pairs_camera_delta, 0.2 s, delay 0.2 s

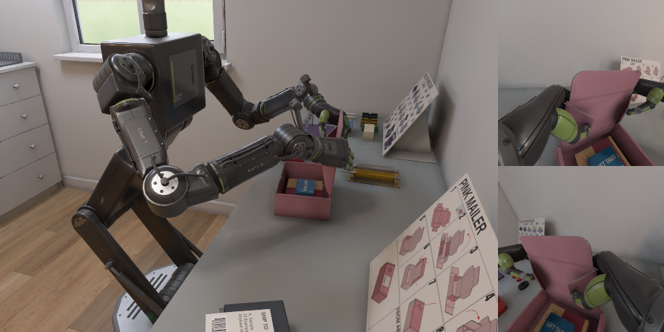R 228 -26 1023, 17 27 95, 99 -8 -15, 27, tips 16 25 124, 21 69 125, 4 65 125, -12 64 122, -27 90 109. L 257 -84 1146, -16 90 -42, -94 -1 34, 25, tips 15 -26 123, 20 -68 125, 4 -66 125, -13 -67 121, -27 -66 110. Base. Camera 590, -1 -91 -42

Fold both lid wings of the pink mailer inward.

R: position x=+2 y=+0 z=+0 rotation rx=+0.0 ry=+0.1 rz=+0.0 grip=-20 thumb thumb_x=+0 thumb_y=+8 thumb_z=-2 index index_x=+0 index_y=-4 index_z=-1 middle middle_x=+0 middle_y=-3 middle_z=-1 ring ring_x=+0 ring_y=-3 ring_z=+0 little little_x=+0 little_y=+0 little_z=+0 | L: position x=+1 y=+1 z=-1 rotation rx=+0.1 ry=+0.0 rz=+0.0 grip=-18 thumb thumb_x=+0 thumb_y=-7 thumb_z=-1 index index_x=+0 index_y=+5 index_z=+0 middle middle_x=+0 middle_y=+2 middle_z=+0 ring ring_x=+0 ring_y=+0 ring_z=+0 little little_x=+0 little_y=+3 little_z=+0 | base forward=+0 left=+0 turn_left=+0.0
